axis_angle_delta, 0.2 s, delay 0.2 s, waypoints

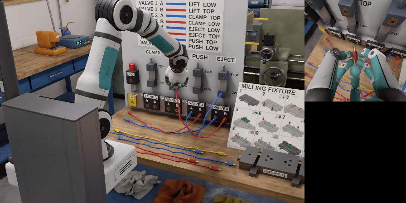R 697 -10 248, 58 32 -75, -36 -72 -59, 21, tips 0 -25 147, 23 -7 147, 7 8 145, 12 -17 93, -10 -4 145. Base. Camera -719 -664 799, 81 45 -38, 47 -88 -3

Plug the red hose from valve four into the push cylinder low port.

position: 3.7 -4.8 -2.0; rotation: 0.25 0.14 -0.96 17.1; gripper: 0.7; thumb: 0.0 0.0 0.0; index: 0.0 0.0 0.0; middle: -1.0 -0.8 -0.7; ring: 0.0 0.0 0.1; little: 1.1 0.6 -0.7
base: 0.0 0.0 0.0
